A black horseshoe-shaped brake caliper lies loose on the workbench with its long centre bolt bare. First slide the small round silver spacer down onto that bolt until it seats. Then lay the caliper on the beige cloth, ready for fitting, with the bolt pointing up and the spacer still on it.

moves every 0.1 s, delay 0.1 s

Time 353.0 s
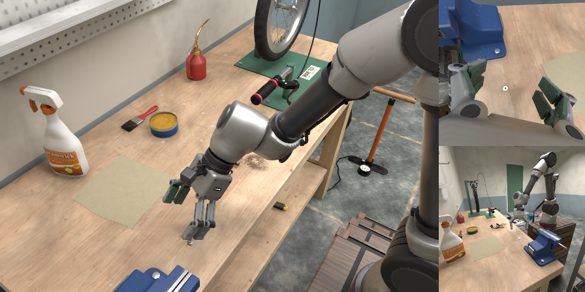C542 R482664374451583474454501589086

R503531500501500501460
R503526500501501500460
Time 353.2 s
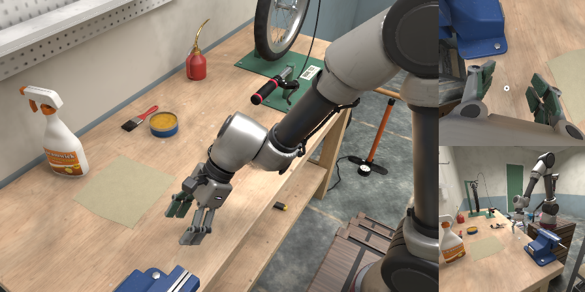C542 R482671374451583474454501589072

R502520500501501500460
R502513500500500500466
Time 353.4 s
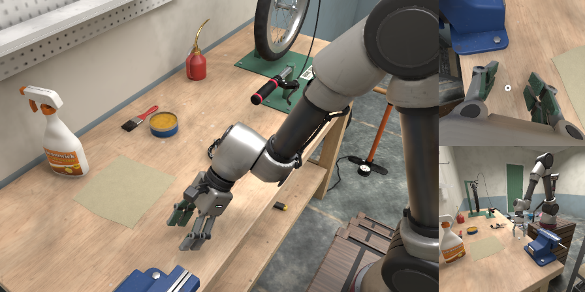C542 R482676374450583474454500589051

R501508500
R501503501
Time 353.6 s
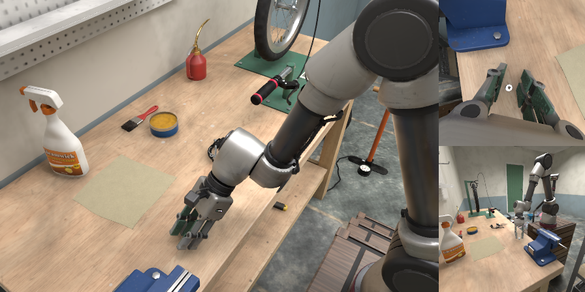C542 R482679374451583474454500589032

R501501500
hold
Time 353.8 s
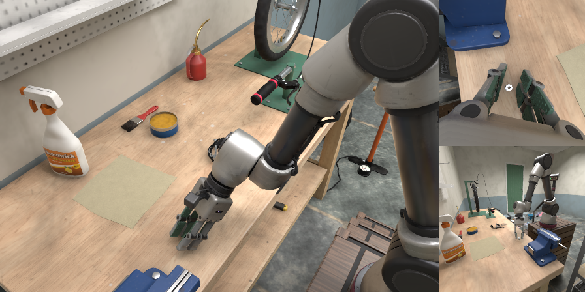C542 R482680374451583474454500589029

hold
hold
R501498500500500500471
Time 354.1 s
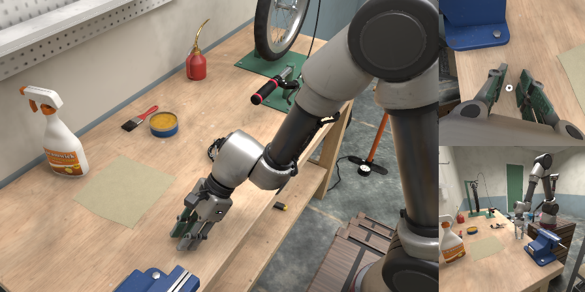C542 R482680374451583474454500589029

hold
hold
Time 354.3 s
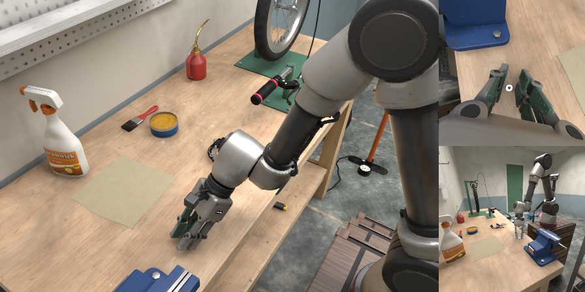C542 R482680374451583474454500589017

hold
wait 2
R502492502
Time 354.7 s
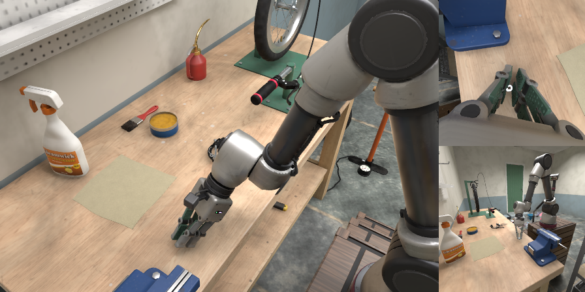C542 R482680374451583474454500589012

R502485505
R503478511500502501500
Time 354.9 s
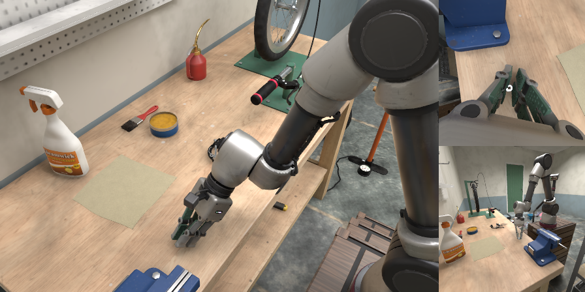C542 R482679374451583474454500589012

R504474518500505501500
R505471529499509500500
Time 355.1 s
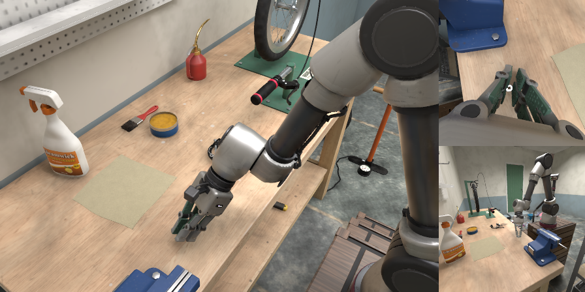C542 R483675376450583475455500589012

R506472538499512500500
R507476544499515500500
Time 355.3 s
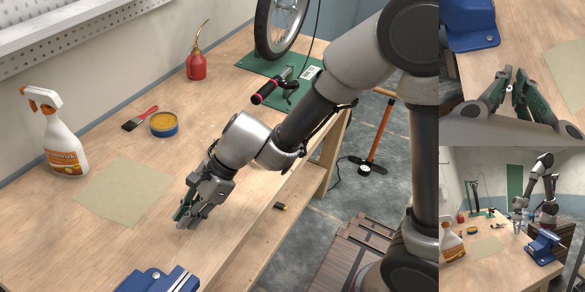C542 R484668384448583479463501593012

R507480546499517500500
R508485546499517500500
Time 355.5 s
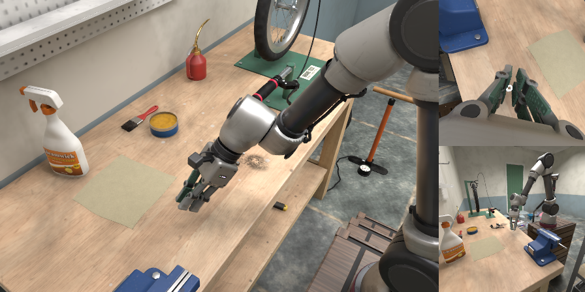C542 R485663393446583484474501596012

R508488546500517500500
R508491546500518500500
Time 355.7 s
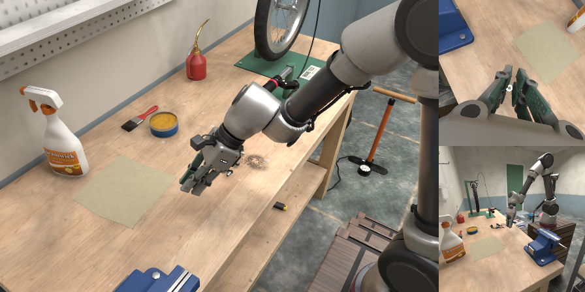C542 R486661401445582488483502598012

R507493546500518500500
R507495545500518500500
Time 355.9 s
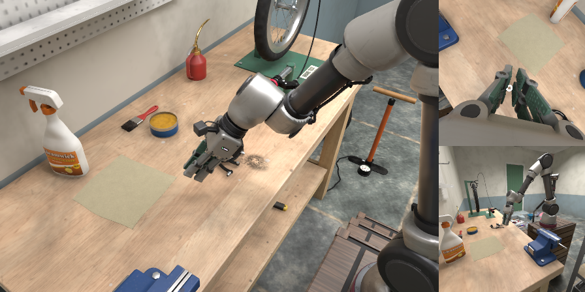C542 R488659410444582495496503600012

R508496545500518500500
R509498547500518500500
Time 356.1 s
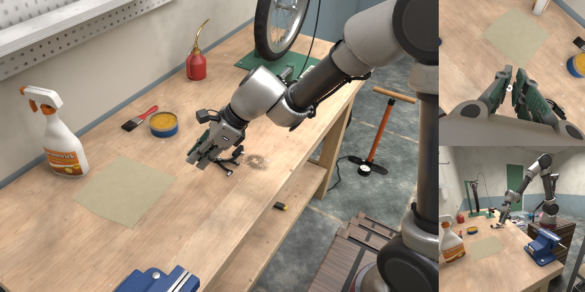C542 R489659420443582502508503600012

R509501547499517500500
R507504541500514500500
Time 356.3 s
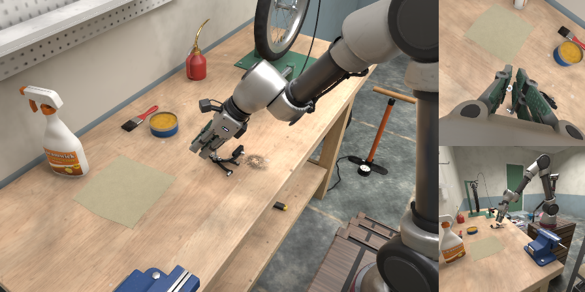C542 R491658430444582509521504598012

R506505532500511500500
R504506521500507500500
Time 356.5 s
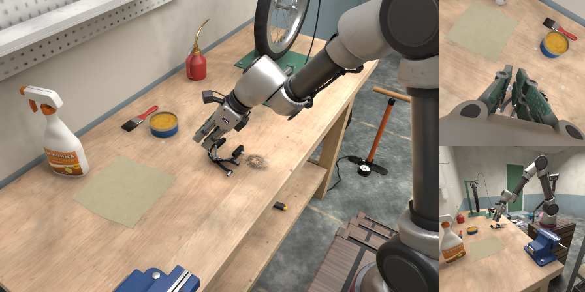C542 R492659439445582514531505595012

R503505514
R502504507501501500500
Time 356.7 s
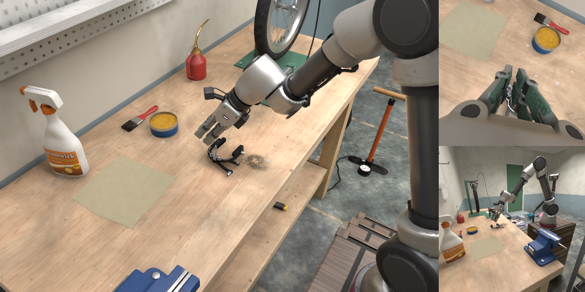C542 R493660444446582517537505593012

R502502503
hold
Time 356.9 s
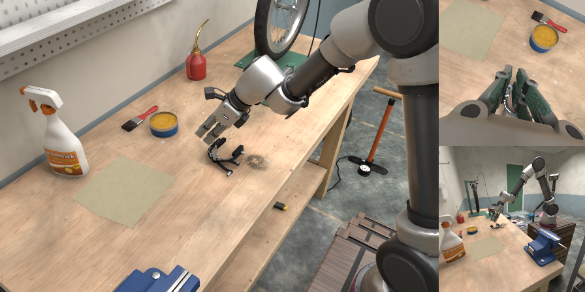C542 R493662446446582518538505593012

hold
hold
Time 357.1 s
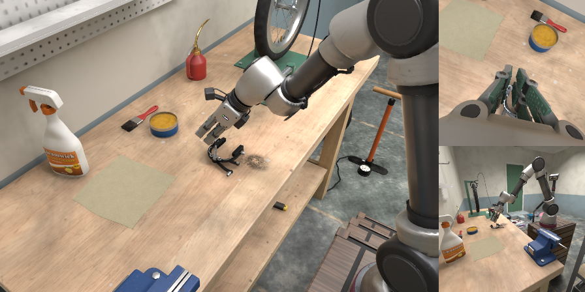C542 R493662446446582518538504593012

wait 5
R502498500
R504498500
R506499500
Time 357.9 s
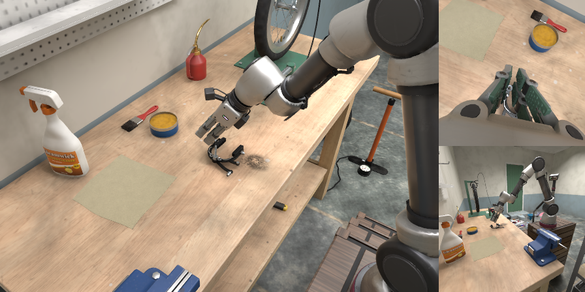C542 R493662446446582518538504593012

R506499500
R506499499
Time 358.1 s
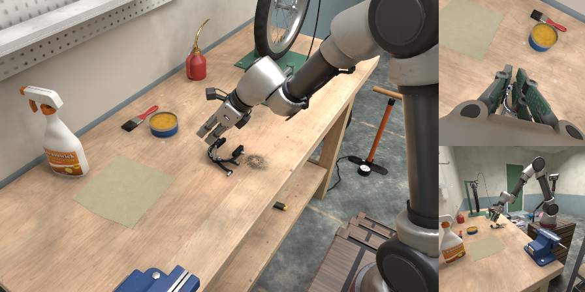C542 R494662446446582518538504593012

R506499499
R506499499
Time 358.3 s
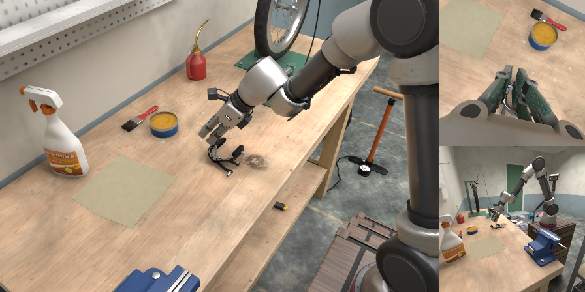C542 R495662446446582518538504593012

R505499500
R504500500
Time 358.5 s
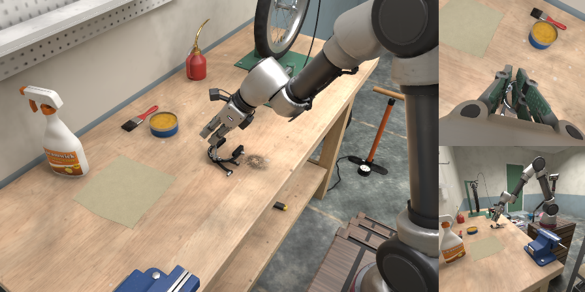C542 R496662445446582518538504593012

hold
R502501500
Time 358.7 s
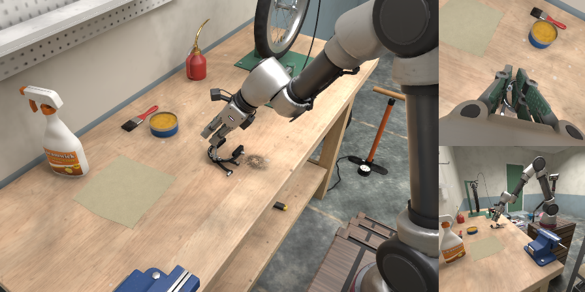C542 R497663445446582518538504593012

R501501500
R501502500
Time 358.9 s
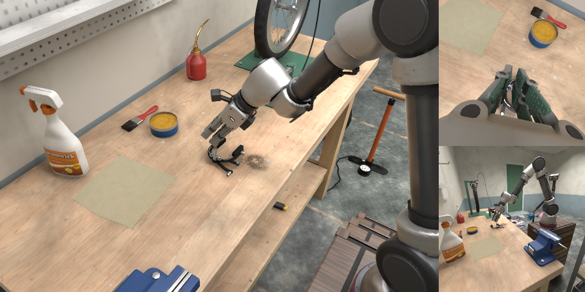C542 R497663445446582518538504593012

R501502499
R502502499
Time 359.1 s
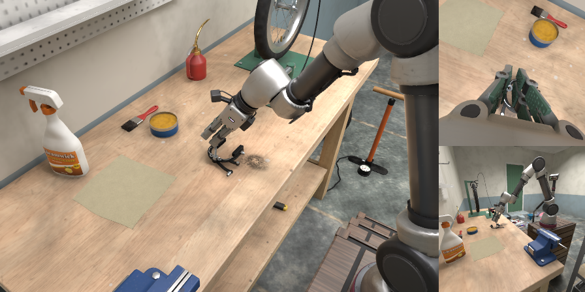C542 R497664445446582518538504593012

R502502500
R501503500
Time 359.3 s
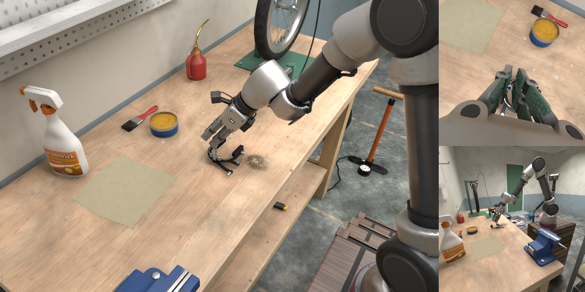C542 R497664445446582518538504593012

R501504501
R501502500
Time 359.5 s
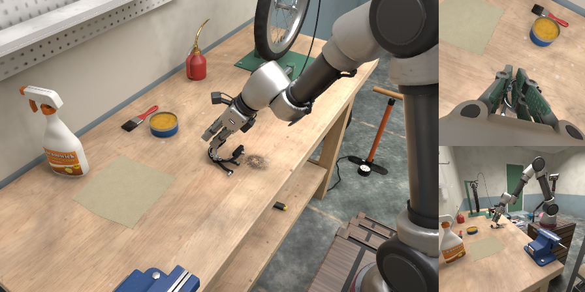C542 R497665445446582518538504593011

R501503500
R501504500
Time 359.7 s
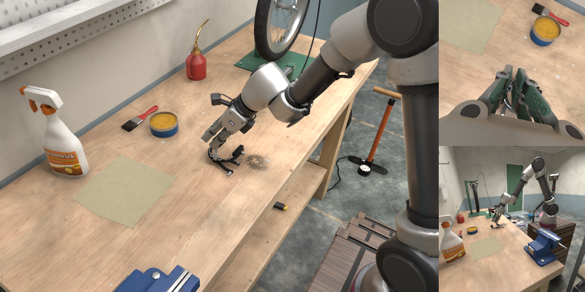C542 R497666445446582518538504593011

R501504500
R501503500
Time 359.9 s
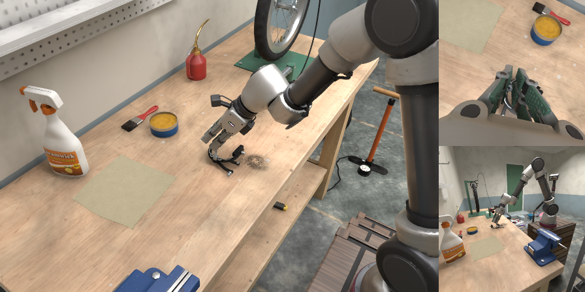C542 R497667445446582518538504593011

R501503500
R501503500
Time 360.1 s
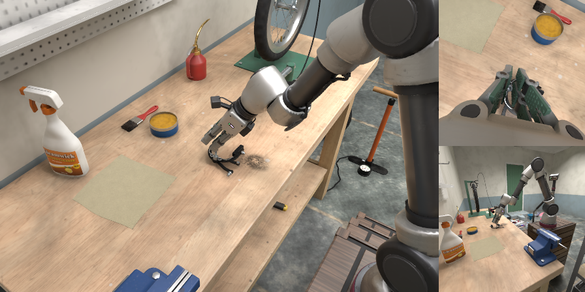C542 R497668445446582518538504593011

R501502500
R501501500
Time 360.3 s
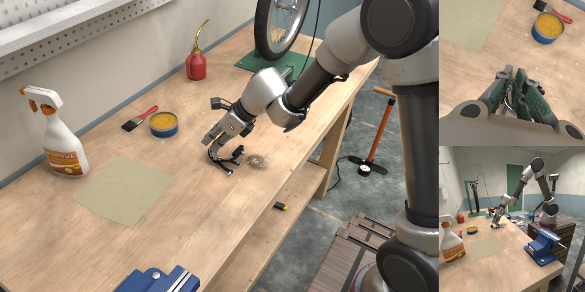C542 R497669445446582518538504593011

R501501500
hold
hold
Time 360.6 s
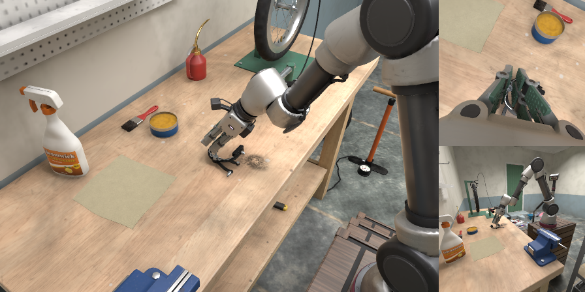C542 R497669445446582518538504593011

R501499500
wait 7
R501498500500500500523
hold
hold
hold
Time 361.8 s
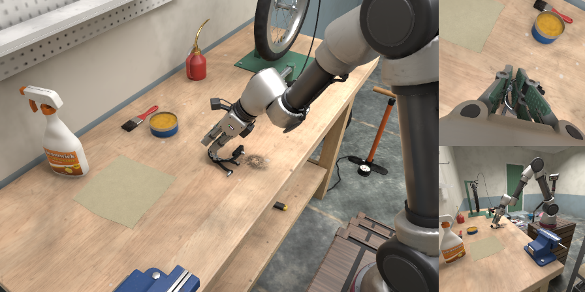C542 R497669445446582518538504593011

hold
hold
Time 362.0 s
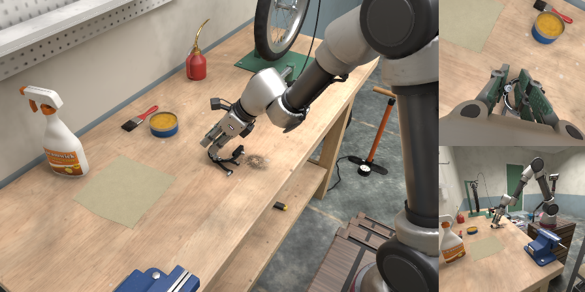C542 R497669445446582518538504593032

R501500500
R501504500
